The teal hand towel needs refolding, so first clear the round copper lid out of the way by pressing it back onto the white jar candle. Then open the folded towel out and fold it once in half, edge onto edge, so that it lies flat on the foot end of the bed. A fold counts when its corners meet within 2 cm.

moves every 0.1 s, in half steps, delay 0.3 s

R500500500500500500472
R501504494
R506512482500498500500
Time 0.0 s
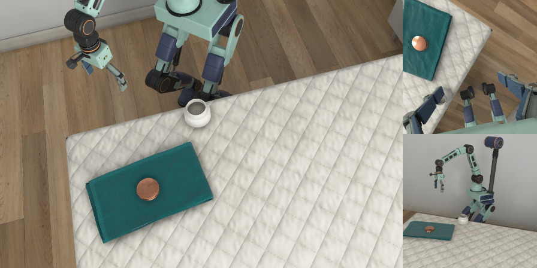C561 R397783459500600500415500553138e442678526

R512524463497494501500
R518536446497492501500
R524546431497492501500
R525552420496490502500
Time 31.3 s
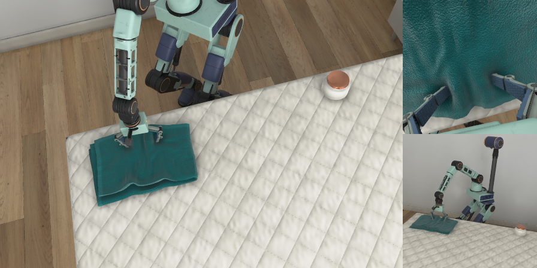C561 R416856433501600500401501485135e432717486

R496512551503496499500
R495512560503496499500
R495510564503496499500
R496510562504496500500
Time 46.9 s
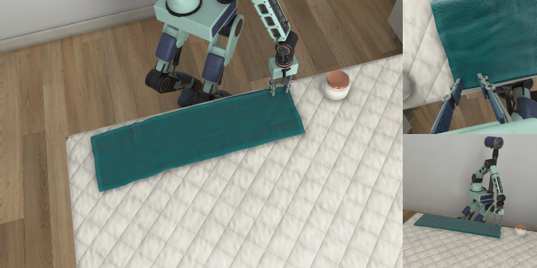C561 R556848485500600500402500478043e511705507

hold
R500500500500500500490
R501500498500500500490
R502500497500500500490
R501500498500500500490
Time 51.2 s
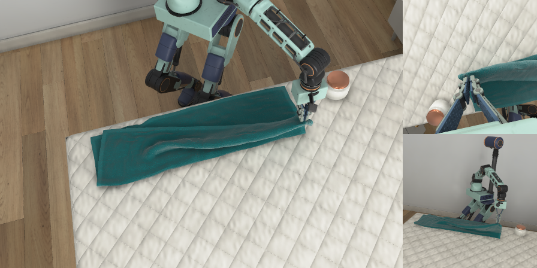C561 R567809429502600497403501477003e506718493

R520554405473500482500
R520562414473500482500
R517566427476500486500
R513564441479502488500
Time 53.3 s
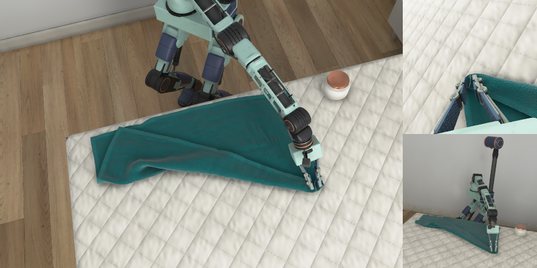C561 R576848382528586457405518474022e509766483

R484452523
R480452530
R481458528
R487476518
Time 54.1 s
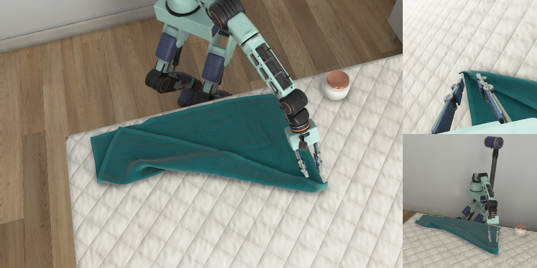C561 R572830389528586457405518474037e504735484

hold
hold
R486500504500502500507
R469498510502502501500
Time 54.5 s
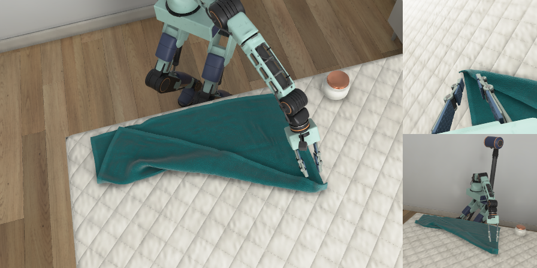C561 R572830389528586457405518474037e504736483

R446496517505504503500
R426494524508506502500
R404494530510508503500
R399494531511510504500
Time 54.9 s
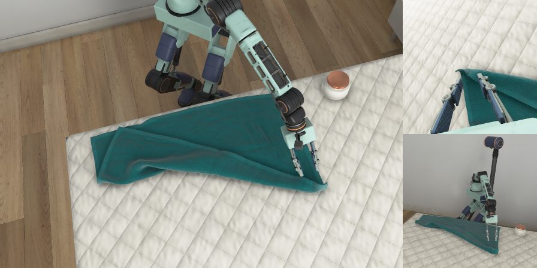C561 R567830390527586457405517475044e502732484

R398496533513510505500
R398496533513510505500
R398494533511508504500
R397494535511508504500
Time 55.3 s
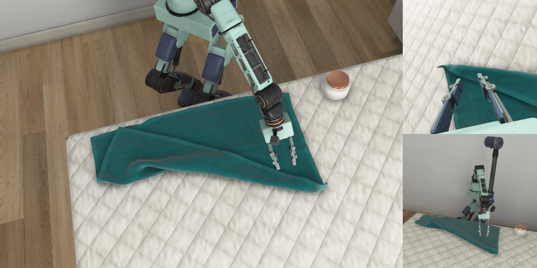C561 R547829397522590462403516483044e493719485

R397494535513510505500
R397494535513510505500e444470509
R396494532513510505500e441472510
R399494531511508504500
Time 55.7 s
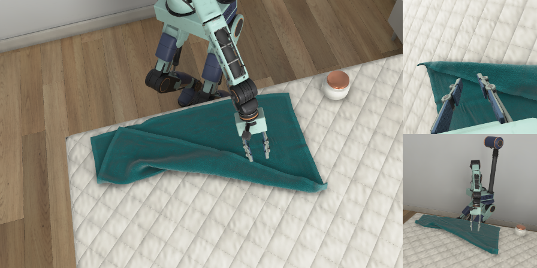C561 R524827404517593468402515490044e481709487

R398496533511508504500
R397494535511510504500
R398494533511510504500
R398494533511508504500
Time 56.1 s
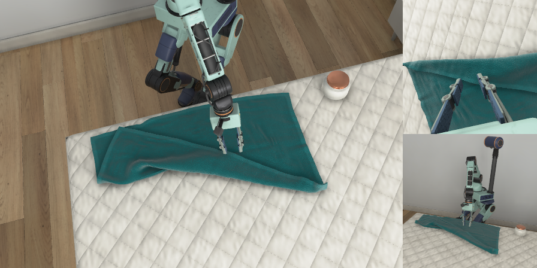C561 R501826411512596475401512498044e468702490

R398494533511510504500
R397494535513510505500
R396494532511510504500
R398496533511508504500
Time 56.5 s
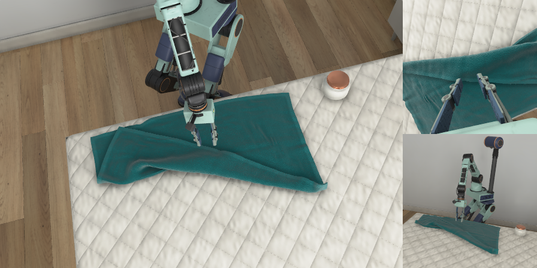C561 R479825419508598482401509506044e457697494

R397496535511508504500
R398494533510510506500
R399498531510510506500
R398504533510510503500
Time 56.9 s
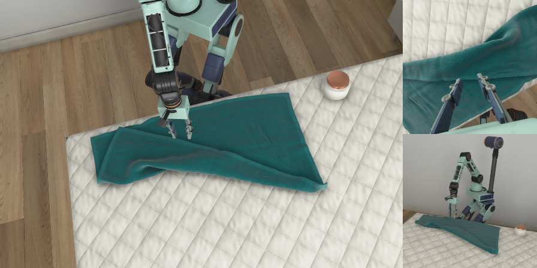C561 R456824426504599490401506514044e448695498

R398514533508510502500
R399522534505510503500
R403532532505510503500
R404538530503510502500
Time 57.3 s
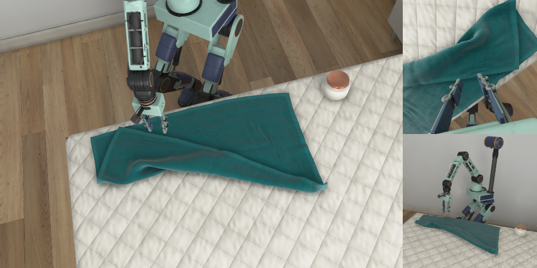C561 R433824434501600497402502522044e440695501

R412542528502508501500
R423540525500508500500
R445530519499506502500
R466518510499504502500
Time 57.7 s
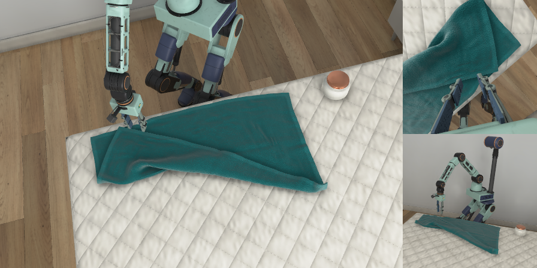C561 R412831441500600500404500529044e430698501

R485508505
hold
hold
hold
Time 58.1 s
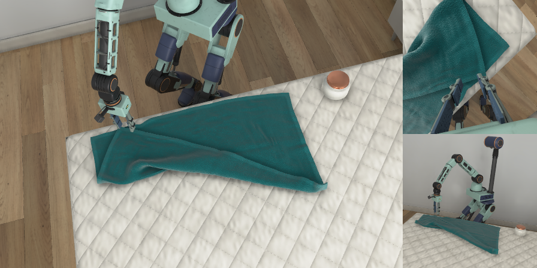C561 R401837444500600500405500532044e423703501

hold
R501512498
R499528497
R499542497
R498548499
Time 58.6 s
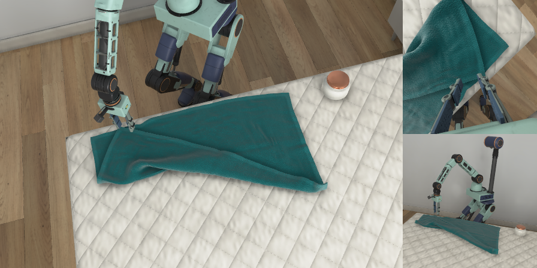C561 R401837444500600500405500532044e423703501

R500542500
R500528500
R501514498500500500500
hold
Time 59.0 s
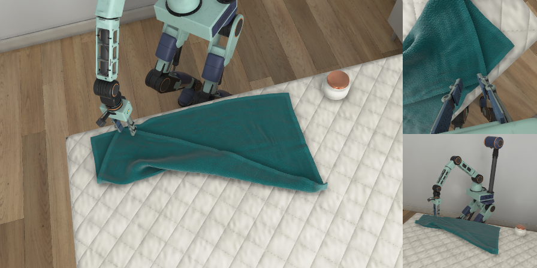C561 R401845444500600500405500533044e421708498

R500500500
hold
hold
R501500498500500500490
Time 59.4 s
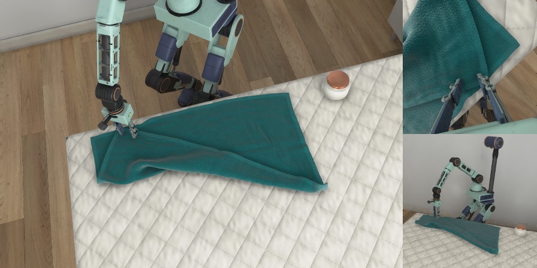C561 R401849444500600500405500533044e421711496

R501500498500500500490
R499500497500500500490
R499500497500500500490
R501502498500500500490
R501502498500500500490
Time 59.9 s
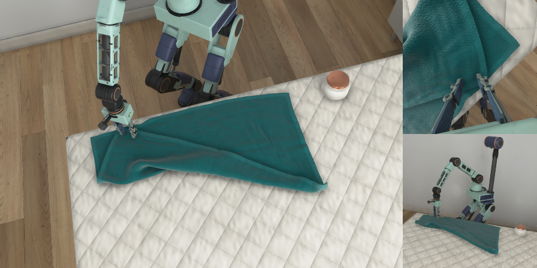C561 R401849444500600500405500533034e421711496

R501502498500500500490
R502502497500500500491
R502500497
R499498497500500500495
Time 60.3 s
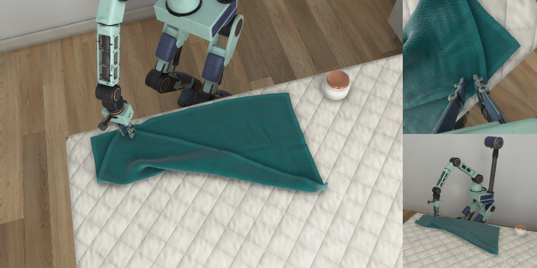C561 R401849443500600500405500533017e421711496

hold
R501496498
R501496498
hold
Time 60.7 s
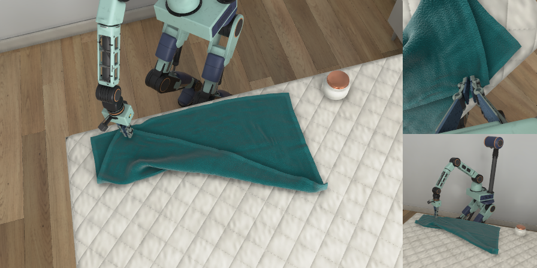C561 R401849442500600500405500533001e421711495

R500496500
R500490500
R501470494
R503448488
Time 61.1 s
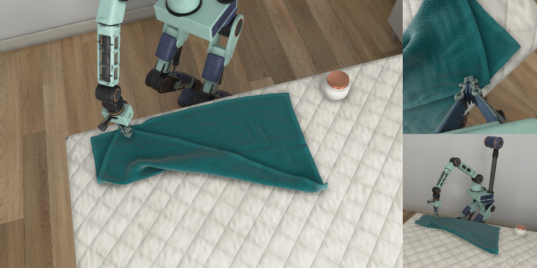C561 R401848442500600500405500533000e421711495

R504432481
R504432477
R505458484
R503488495
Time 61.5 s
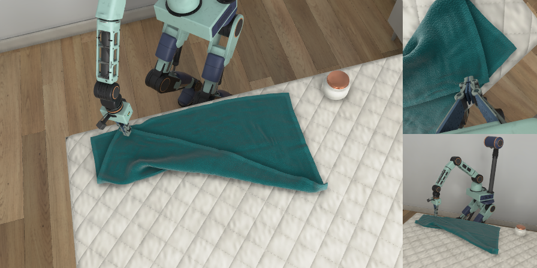C561 R401844441500600500405500533000e423708497

hold
hold
R499510506500500500540
R496520514500500500540
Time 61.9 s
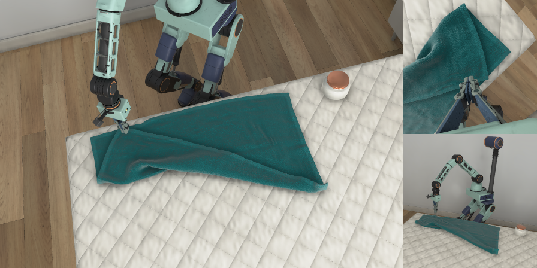C561 R402833438500600500405500533000e425704499

R495528520501500498540
R496532523501500498540
R498536520500502500533
R498538515
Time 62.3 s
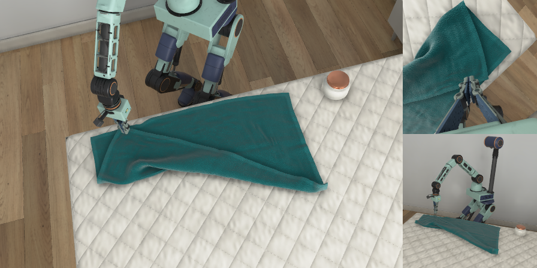C561 R402835439500600500405500533005e424704499

R500538507
R499536502
R500530500
R500522500
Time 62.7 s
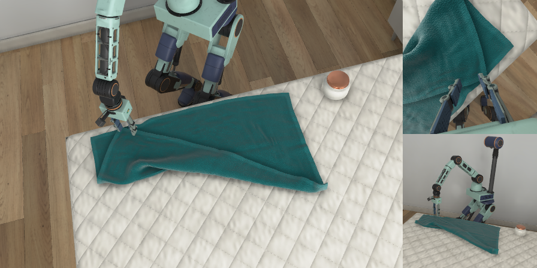C561 R402842443500600500406500533050e422707498

R500512500
hold
hold
R501502498500500500490
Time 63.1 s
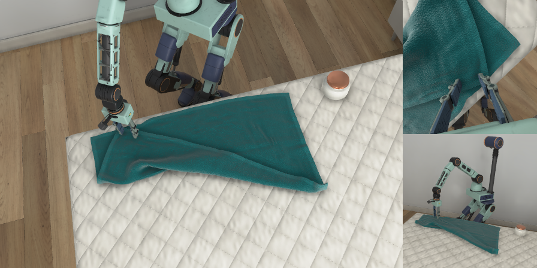C561 R402849444500600500406500533050e421711496

R501500498500500500490
R501500498500500500490
R501502498500500500490
R500502496500500500490
R499502497500500500490
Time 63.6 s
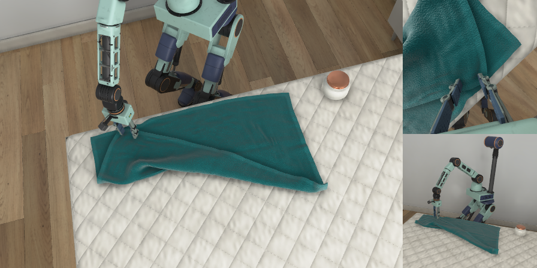C561 R402849443500600500406500533043e421711495

R501502498
hold
hold
hold
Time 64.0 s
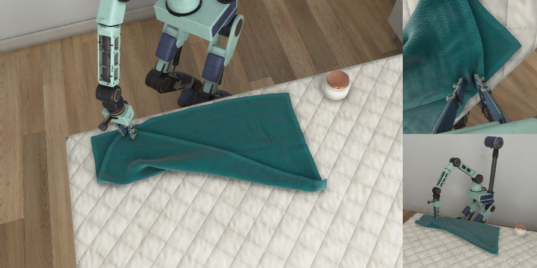C561 R402849443500600500406500533024e421712495

R500500500498500499490
R499500497498500499490
R499500497500500500491
R499500497500500500493
R499498497500500500495
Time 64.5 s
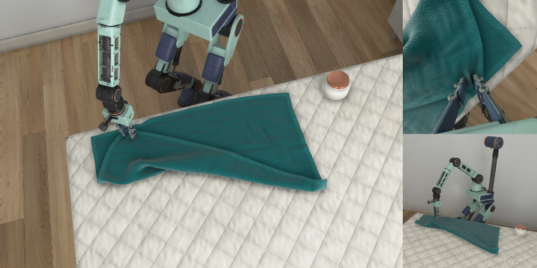C561 R402849443500600500406500533019e421711495

hold
R501496498
hold
R500496500
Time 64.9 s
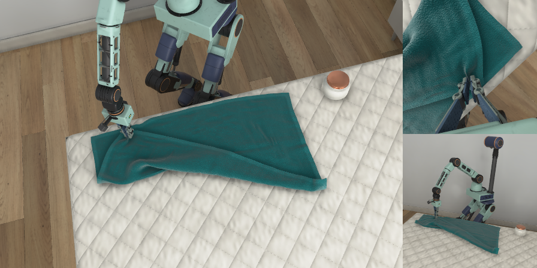C561 R402849442500600500406501533005e421712495

R500490500500500500490
R500470493
R501448487
R501432482
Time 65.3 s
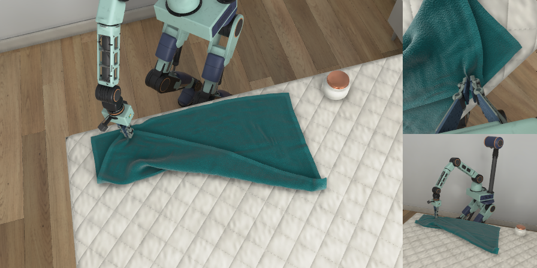C561 R402848442500600500406501533005e421711495

R501432478
R500458484
R500488496
hold
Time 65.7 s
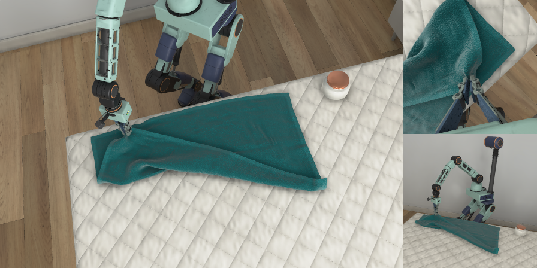C561 R402838439500600500406501533004e423706498

hold
hold
hold
hold
hold
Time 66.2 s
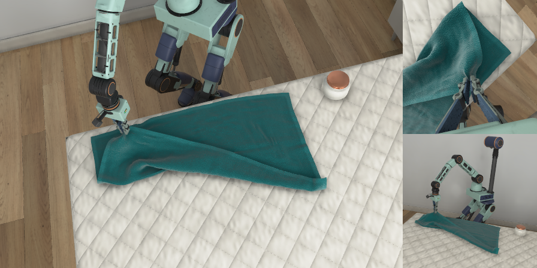C561 R402833437501600500406501533004e424704499

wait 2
R496490491500496500500
R493476480502492501500
R494458459502490501500
R496446440499490502500
R496440424499490502500
R496440415499492502500
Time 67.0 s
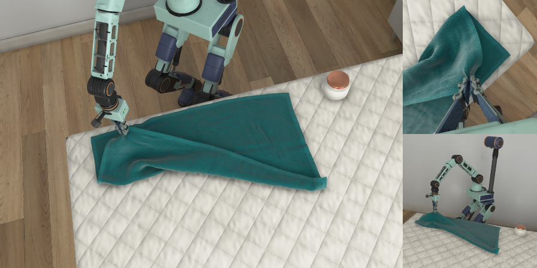C561 R401830435500600500405500531004e424704499

R497446406495492501500
R499458402491492504500
R497466394485492505500
R498478392482494508500
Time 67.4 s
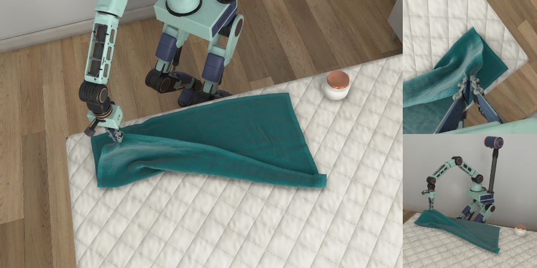C561 R400817419500600500403500524004e426709494

R497488390475494511500
R498498388470492512500
R498508392465492512500
R496518399463494511500
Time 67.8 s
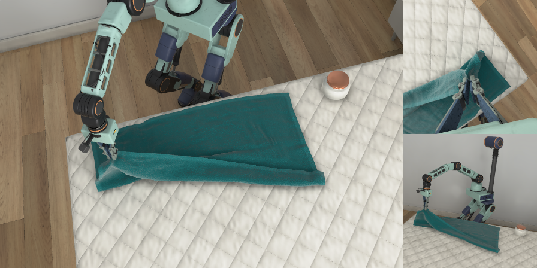C561 R400810398497600492402498519004e428721485

R498528404462494513500
R498536408463494516500
R498546416464494514500
R498554423464494514500
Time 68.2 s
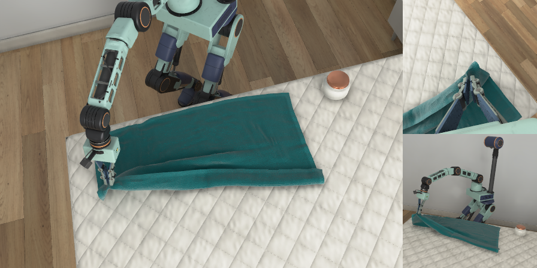C561 R400812375490595469401494515004e431732480

R495562432465494512500
R498564443468494511500
R499564453472496512500
R500562461475496511500
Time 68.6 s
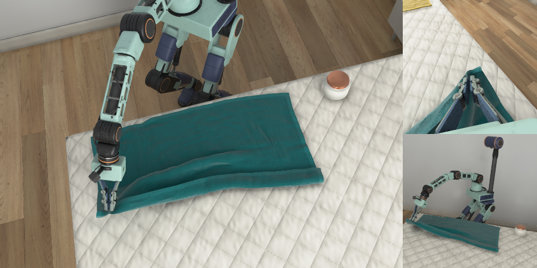C561 R400822356483582446402488513004e433742477

R497562468479496509500
R499564474482496508500
R500550479484496507500
R502534485490498506500
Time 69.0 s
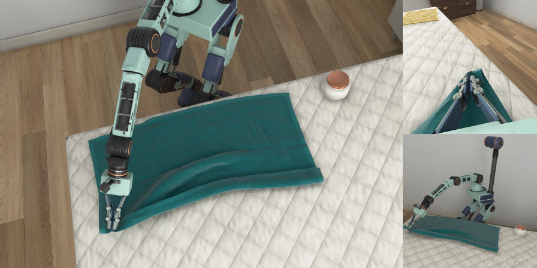C561 R400836346479568430402482512004e434757474

R500514493
R499506497496500502500
R498500499
R500502500500500500500
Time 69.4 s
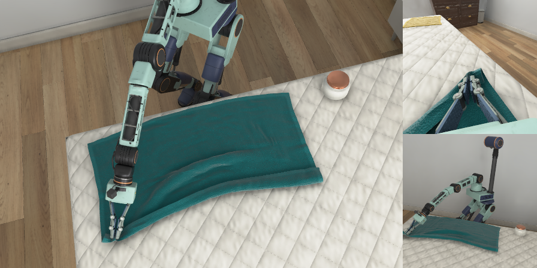C561 R399847341478560423403479512004e436775475

hold
hold
hold
hold
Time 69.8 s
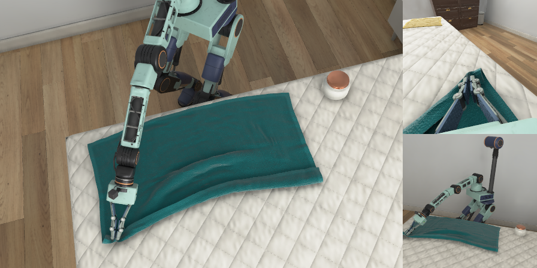C561 R400847341477559422403479512004e437777475

R500498500500500500532
R500494500
R498490499
R500486500
R500470500
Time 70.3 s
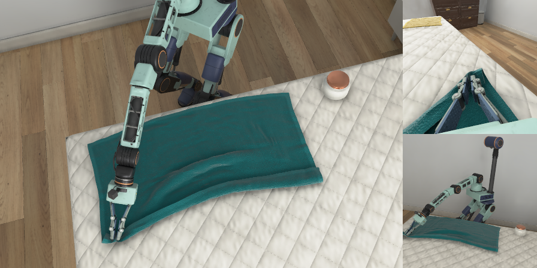C561 R399847341478559422403479512011e436776475

R501452503
R508448518
R511450537
R511450548
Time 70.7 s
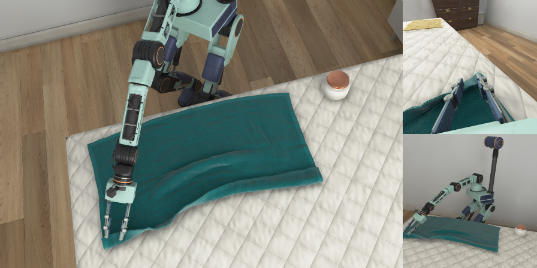C561 R399844341477559422403479512036e436770474

R514444556
R515444557
R508464537
hold
